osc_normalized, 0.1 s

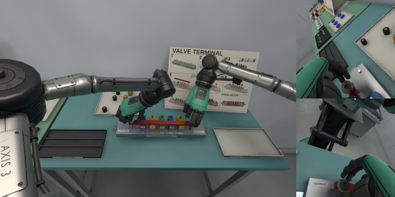R 478 -48 94, -1 3 -100, -91 41 2, 35, tips 15 22 124, 23 71 125, 6 72 125, -10 41 66, -22 39 59. L 476 203 91, 0 0 -100, -11 -99 0, 35, tips 16 -22 124, 24 -72 125, 6 -72 125, -10 -40 66, -22 -39 59. Base. Camera 121 160 535, 73 -3 -68, -1 -100 4

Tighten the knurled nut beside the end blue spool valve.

[-0.002, 0.006, -0.001, -0.007, -0.006, 0.233, 0.46, 0.000, 0.000, 0.000, 0.000, 0.000, 0.000, 0.000, 0.000, 0.000, 0.000, 0.000, 0.000, 0.000, 0.000, 0.000, -0.002, 0.002, 0.001, 0.002, -0.001, 0.232, 0.48, -0.006, 0.016, 0.000, 0.000, 0.000, 0.000, 0.000, 0.000, 0.000, 0.000, 0.000, 0.000, 0.000, 0.000, 0.000, 0.000, 0.000, 0.000]
